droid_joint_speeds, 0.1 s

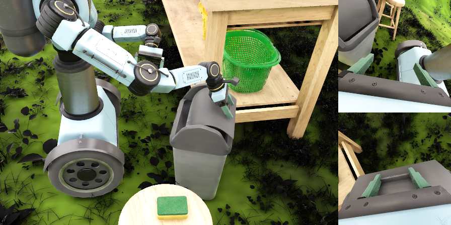R joints 53 21 -64 57 -152 61 60, 636 -241 483, 49 -18 -85, -34 -94 0, 75. L joints 6 14 -16 97 72 -94 110, 318 59 500, -24 -80 -55, -97 16 19, 110. Torso joints 12. Camera 222 -1238 1360, 12 75 -65, 99 -15 1

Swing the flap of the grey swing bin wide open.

[0.09, 0.30, -0.21, 0.75, -0.19, 0.32, 0.46, 0.42, 0.00, 0.00, 0.00, 0.01, 0.00, 0.00, 0.00, 0.00, -0.002]
